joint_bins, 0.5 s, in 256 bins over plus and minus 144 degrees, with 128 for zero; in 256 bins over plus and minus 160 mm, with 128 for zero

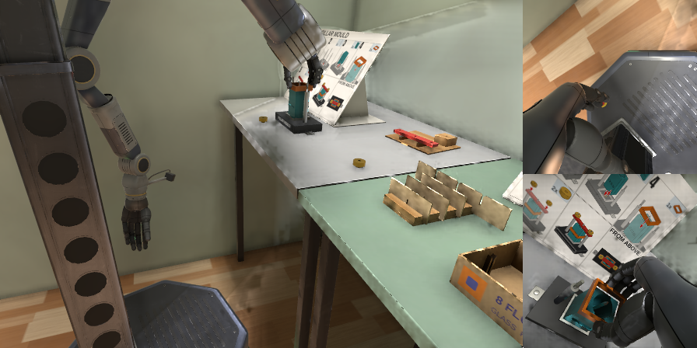R joints -12 50 -57 69 4 -91 75, 534 73 928, 0 -2 -100, 97 -25 1, 49, tips 15 15 124, 21 80 125, 4 80 125, -13 80 122, -28 77 109. L joints 12 -21 5 39 16 -29 53, 42 153 495, -16 -71 -69, 2 -70 72, 96, tips 15 12 123, 21 -106 124, 4 -106 125, -13 -107 122, -28 -104 102. Torso joints 652. Base. Camera -111 -699 1109, 50 75 -43, 84 -55 1

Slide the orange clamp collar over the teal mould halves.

128 126 127 126 127 131 129 92 128 128 128 128 128 128 128 128 128 128 128 128 128 128 128 128 128 128 128 128 128 128 255 128 128 128 128 128 128 128 128 128 128 128 128 128 128 128 128 128 128 128
